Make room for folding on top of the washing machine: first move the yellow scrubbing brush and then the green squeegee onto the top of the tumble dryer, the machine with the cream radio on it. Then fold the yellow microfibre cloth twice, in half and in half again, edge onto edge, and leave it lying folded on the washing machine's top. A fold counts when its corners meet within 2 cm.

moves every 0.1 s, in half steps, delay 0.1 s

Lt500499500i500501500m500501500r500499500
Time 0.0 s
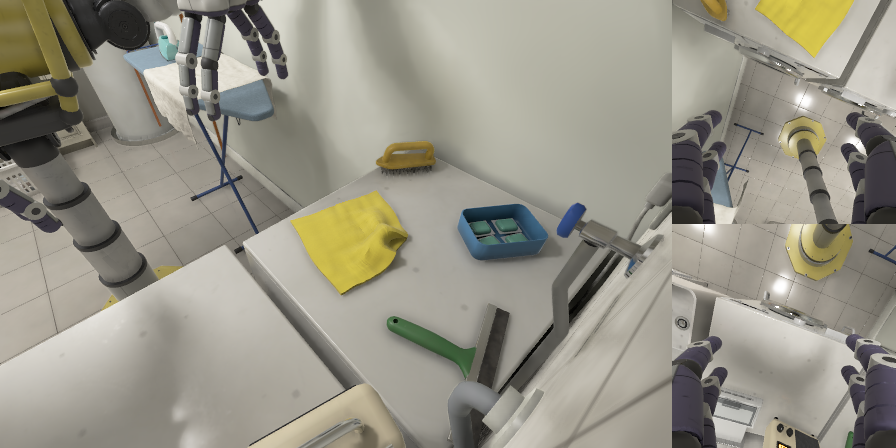C544 R371579320500600500548500588202t530383735i529616735m471616735r471384735e255503300 L446569438500600500452500412202t529617735i529383734m471383734r471617734e457487555

R496498499 L512498501500498500500t500488500i500512500m500512500r500488500
R487496501 L532496503500494500500i500512500m500512500r500488500
R480492500 L555494506500490500500t500489500i500511500m500511500r500489500
R474490501 L573494508500488500500t500494500i500511500m500511500r500489500
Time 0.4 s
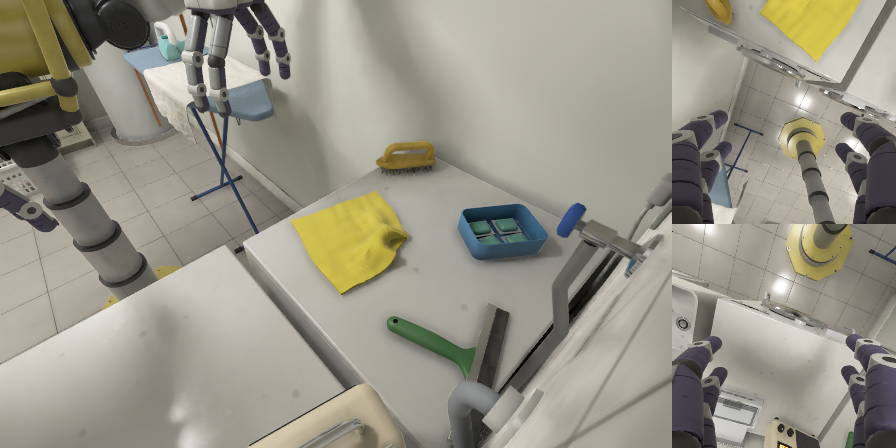C544 R369579320500600500548500588202t530383735i529616735m471616735r471384735e254502300 L451569438500600500455500411186t529606735i529395735m471395735r471605735e457488556

R466488500 L585490509500486500500t500495500i500511500m500511500r500489500
R460486501 L590490509501484498500t500495500i500511500m500511500r500489500
R453482500 L593488508502484497500t500493500i500511500m500511500r500489500
R448480500 L592490510504484495500t500492500i500511500m500511500r500489500
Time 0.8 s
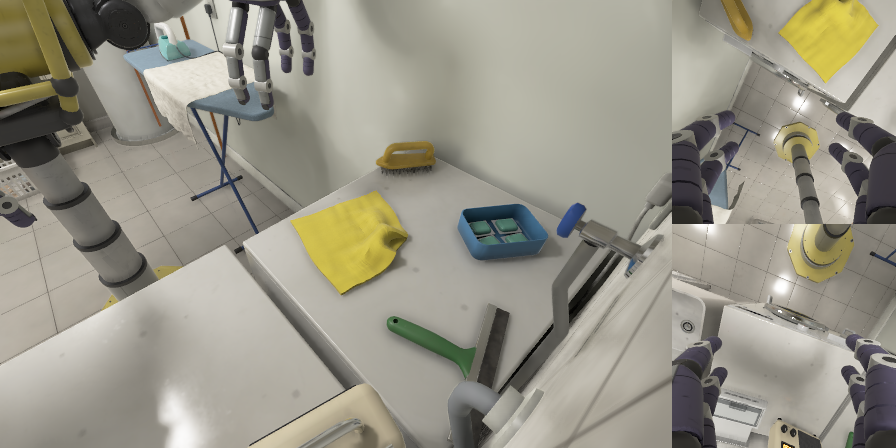C544 R361576320501600499548500588202t530383735i529616735m471616735r471384735e246501297 L470567440498600499465498406166t529599735i529407735m471407735r471593735e459492558

R444480499 L595488509502484494500t500492500i500511500m500511500r500489500
R444482499 L595488509502484494500t500492500i500511500m500511500r500489500
R446482500 L592490510502484494500t500492500i500511500m500511500r500488500
R448480500 L590490509502484494500t500491500i500512500m500512500r500488500e505494484
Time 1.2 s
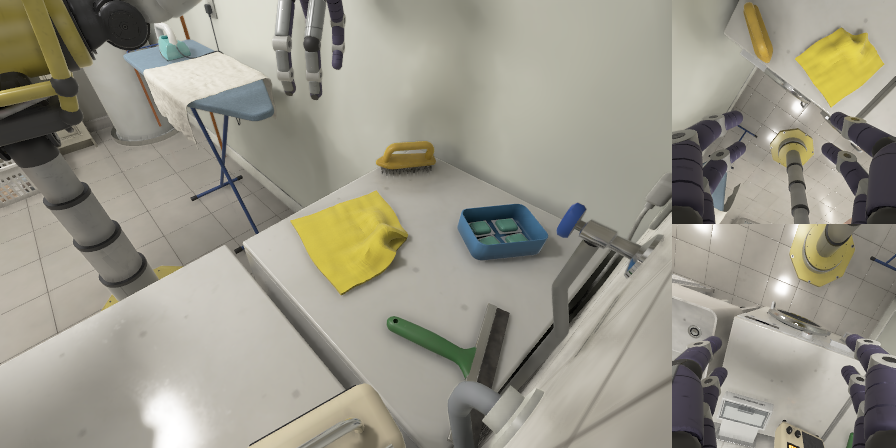C544 R349572320501600499548500588202t530383735i529616735m471616735r471384735e235499295 L490564442498600499476499403142t529588735i529420735m471420735r471580735e460492556

R446480500 L592490510501484496500t500491500i500512500m500512500r500488500
R446482500 L593490508501486496500t500490500i500512500m500512500r500488500
R446482500 L595488509502486494500t500490500i500512500m500512500r500488500
R448482500 L593488508502484494500t500490500i500512500m500512500r500488500
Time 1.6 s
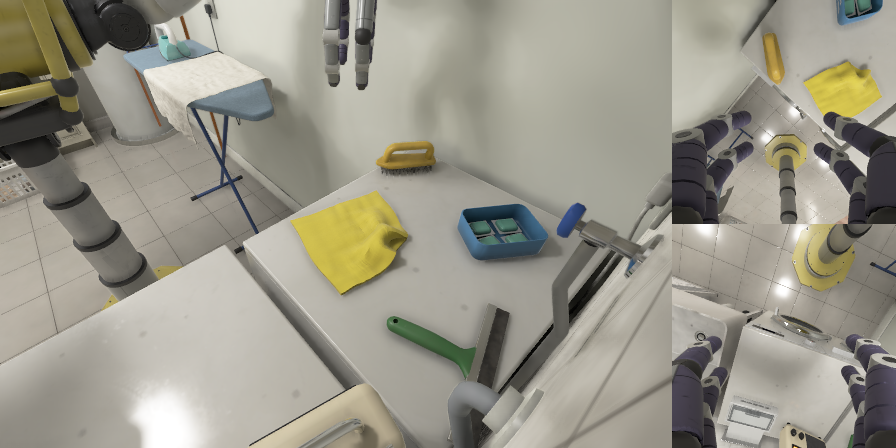C544 R337567320501600499548500588202t530383735i529616735m471616735r471384735e223497293 L511562445497600499488499401116t529576735i529435735m471435735r471565735e461491552

R451482499 L593488508502484494500t500491500i500512500m500512500r500488500
R456484500 L593490508502484494500t500489500i500512500m500512500r500488500
R464486499 L591490507502484494500t500488500i500505500m500505500r500495500
R470490500 L586490508502486494500t500488500i500505500m500505500r500495500
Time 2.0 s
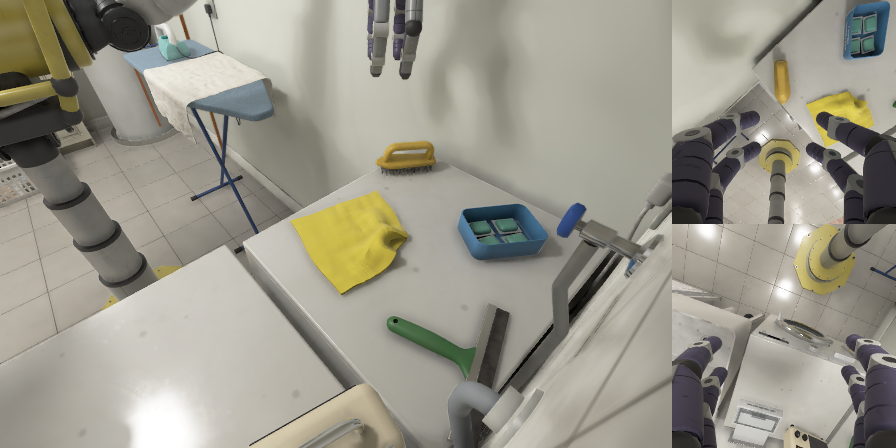C544 R327564320501600499548500588202t530383735i529616735m471616735r471384735e213496293 L531559447497600499500499400090t529564735i529449735m471449735r471551735e463488543

R478492499 L572490506502488494500t500488500i500504500m500504500r500497500
R486496499 L549494504502492494500t500499500i500502500m500502500r500498500
R490496500 L529496501t500494499i500512498m500512498r500488498
L511498498500498493500t500495500i500501500m500501500r500499500
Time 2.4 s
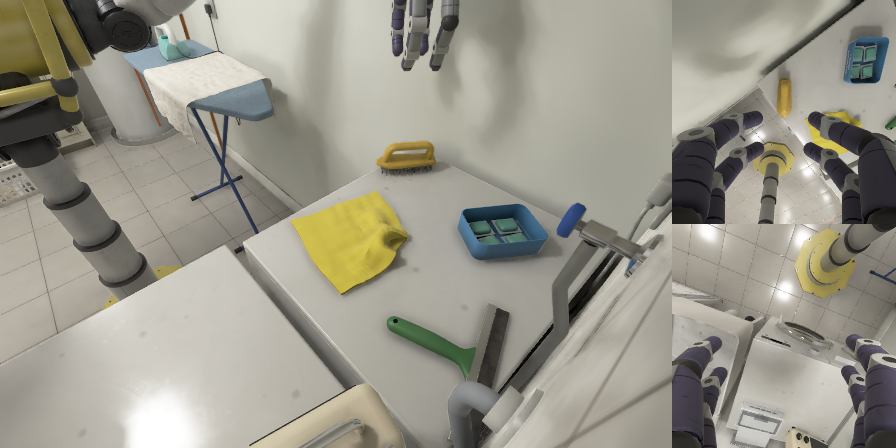C544 R322562320501600500548500588202t530383735i529616735m471616735r471384735e209496293 L544558448498600500508500400076t529553735i529452735m471452735r471548735e465486533

Lt500490498i500510498m500510498r500490498
Lt500497500i500496501m500496501r500505501
hold
R500504500 L500504500500500500500i500494501m500494501r500506501
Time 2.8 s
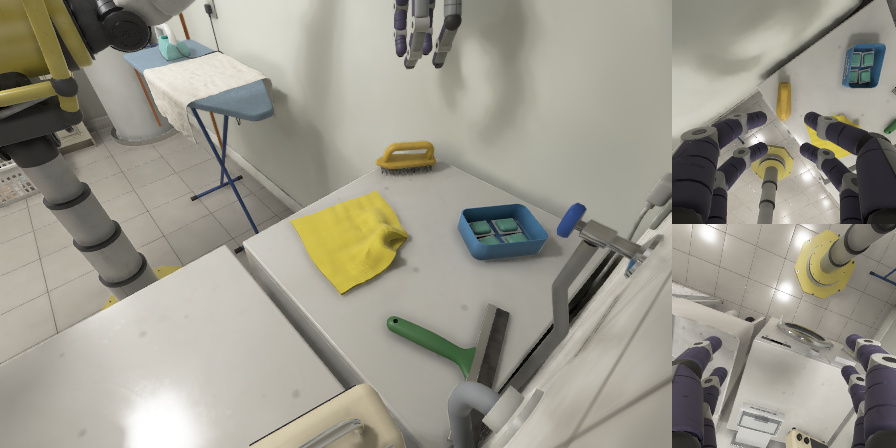C544 R322562320500600500548500588202t530383735i529616735m471616735r471384735e209496293 L545558448500600500508500400063t529546734i529458734m471458734r471543734e464486533

R500512500e502518497 L500512500e498506496
R500524500e505538494 L500524500e495514494
R501536498e505552494 L500536500e494522495
R501546498e506558492 L500542500e494528495
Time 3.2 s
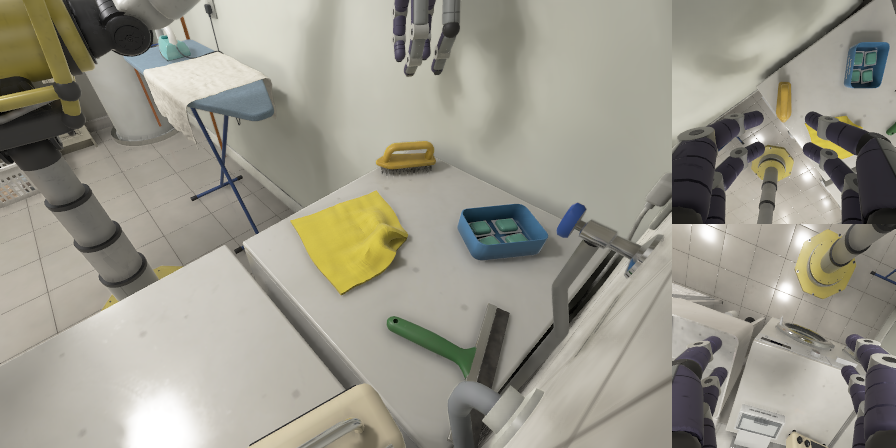C544 R322566320500600500548500588202t530383735i529616735m471616735r471384735e209500292 L545562448500600500508500400068t529547734i529453735m471453735r471547735e464487533

R500552500e506562492 L500550500e495532496
R500550500e505558494 L500550500e497534498
R500544500e504554495 L500544500e497536498
R500542500e504554495 L500542500e497538498
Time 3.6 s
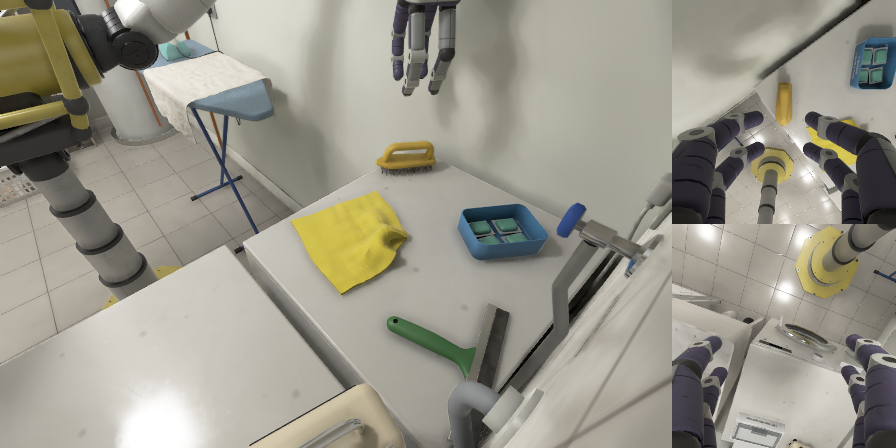C544 R322577320500600500548500588202t530383735i529616735m471616735r471384735e210513290 L545573448500600500508500400068t529547734i529453735m471453735r471547735e463494532

R500544500e504554495 L500542500e498538496
R501542498e505550496 L500542500e498538496
R500544500e505552496 L500544500e500538497
R500544500e505554494 L500544500e500538497
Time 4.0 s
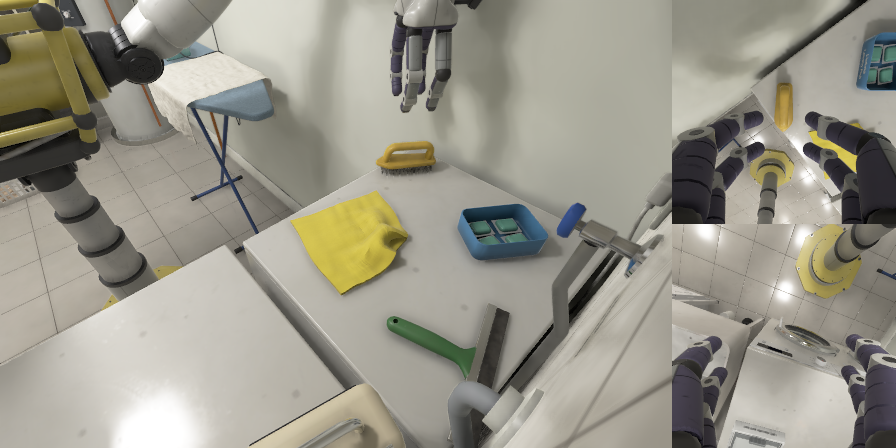C544 R322586320500600500548500588202t529383735i529616735m471616735r471384735e211525290 L545582448500600500508500400068t529547734i529453735m471453735r471547735e462503532

R500542500e504550495 L500542500e500536497
R500540500e505548496 L500540500e500536497
R500538500e505548496 L500538500e500538497
R500540500e505550496 L500540500e500538497
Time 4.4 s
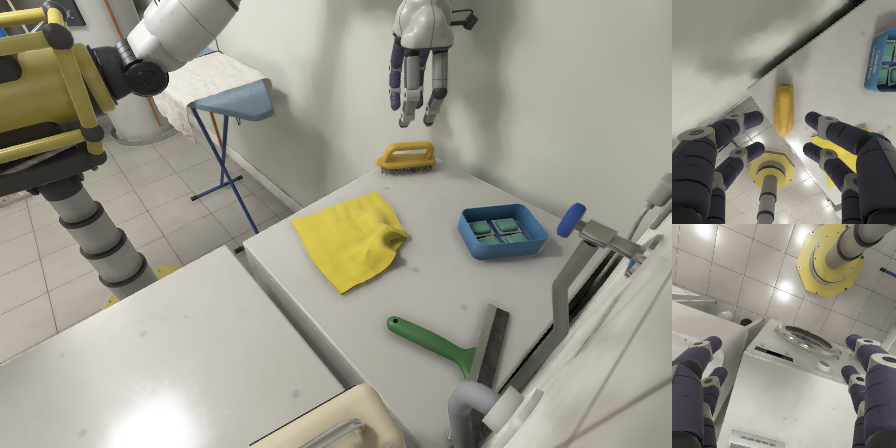C544 R322596320500600500548500588202t530383735i529616735m471616735r471384735e212537288 L545592448500600500508500400068t529547734i529453735m471453735r471547735e462511531

R500542500e505552494 L500542500e500538497
R500542500e506552495 L500540500e500536497
R500536500e506548495 L500534500e498534496
R500524500e508542496 L500524500e496528495
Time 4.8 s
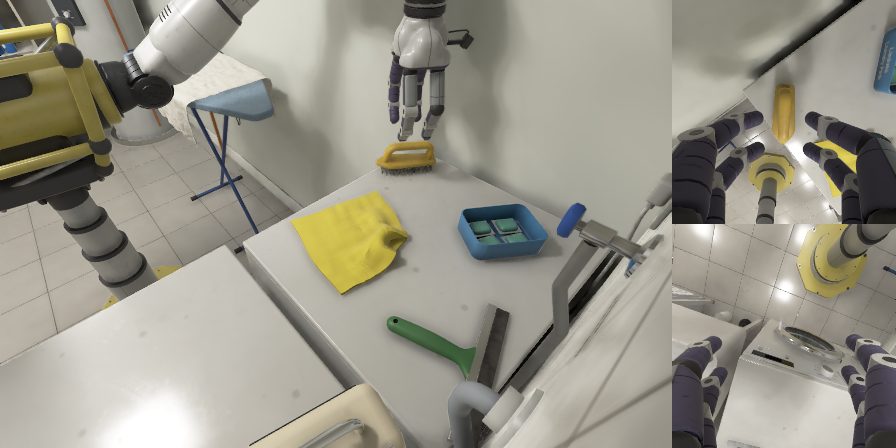C544 R322605320500600500548500588202t530383735i529616735m471616735r471384735e212548287 L545601448500600500508500400068t529547734i529453735m471453735r471547735e461519531

R500510500e508528496 Le496512495
L499500502
hold
hold
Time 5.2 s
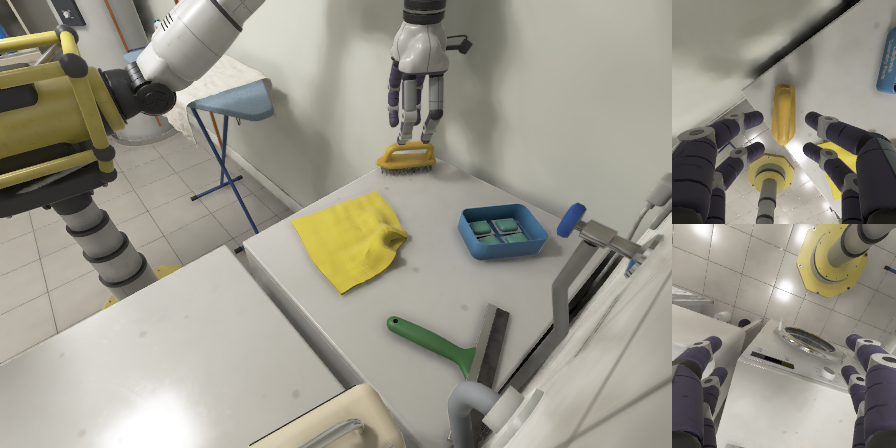C544 R322607320500600500548500588202t530383735i529616735m471616735r471384735e213554287 L545602448500600500508500400068t529547734i529453735m471453735r471547735e461523530

hold
L501506498t500499500i500501500m500501500r500499500
R499500502 L503518500500502500500t500495500i500505500m500505500r500495500
L506534499
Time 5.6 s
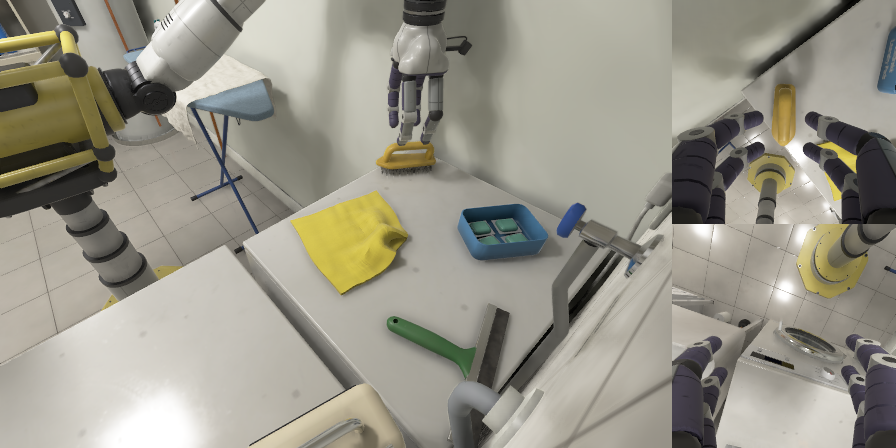C544 R322607320500600500548500588202t530383735i529616735m471616735r471384735e214554286 L545603448500600500508500400067t529546734i529454735m471454735r471547735e461523530

L508548499502504501500t500495500i500505500m500505500r500495500
L508550499502504501500t500495500i500505500m500505500r500495500
L506542499i500505500m500505500r500495500
L503528500498502499500t500495500i500505500m500505500r500495500
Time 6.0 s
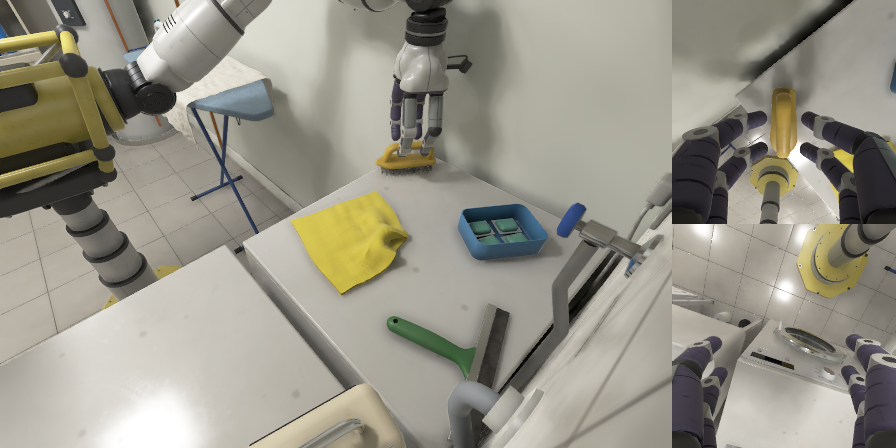C544 R322607320500600500548500588202t530383735i529616735m471616735r471384735e214554287 L547613448499600501506501400054t529539734i529460735m471460735r471540735e463526530

L500514500t500496500i500505500m500505500r500495500
Lt500496500i500505500m500505500r500495500
Lt500496500i500505500m500505500r500495500
R500500500 Lt500496500i500505500m500505500r500495500
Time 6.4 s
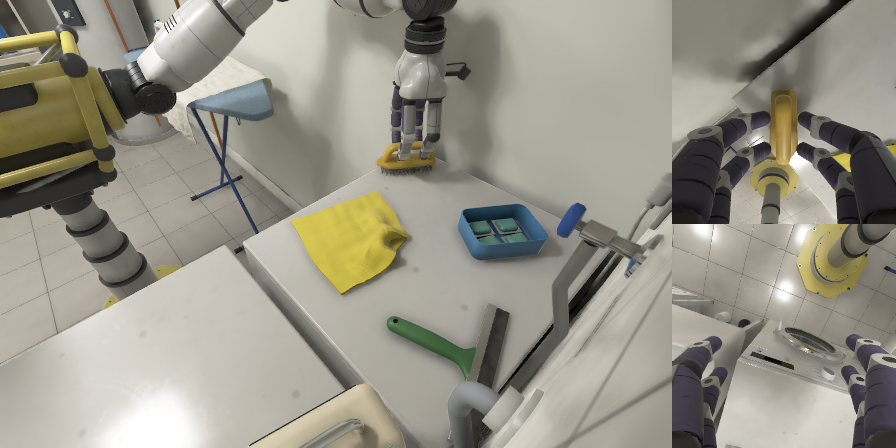C544 R322607320500600500548500588202t530383735i529616735m471616735r471384735e214554286 L547616448500600500505500400043t529534734i529466735m471466735r471534735e464527531

Lt500496500i500505500m500505500r500495500
Lt500496500i500505500m500505500r500495500
Lt500496500i500505500m500505500r500495500
Lt500496500i500505500m500505500r500495500
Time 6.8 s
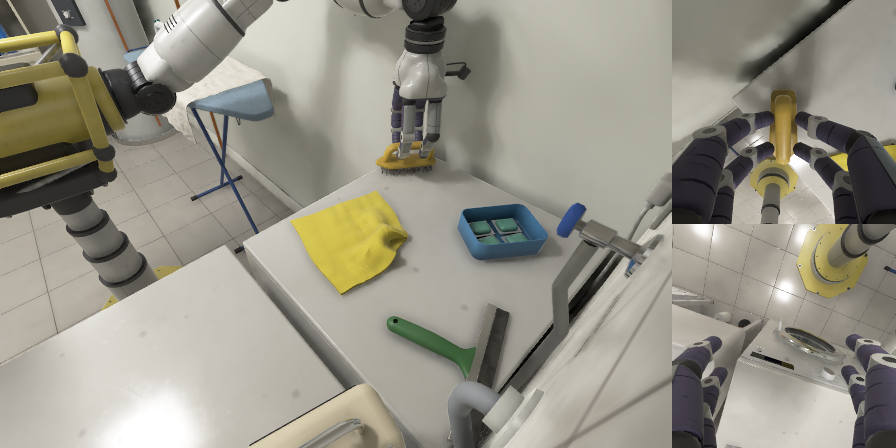C544 R322607320500600500548500588202t530383735i529616735m471616735r471384735e214554287 L547616448500600500505500400032t529529734i529472735m471472735r471529735e464527531

Lt500496500i500505500m500505500r500495500
Lt500496500i500505500m500505500r500495500
Lt500496500i500505500m500505500r500499500
Lt500497499i500506498m500506498r500494498
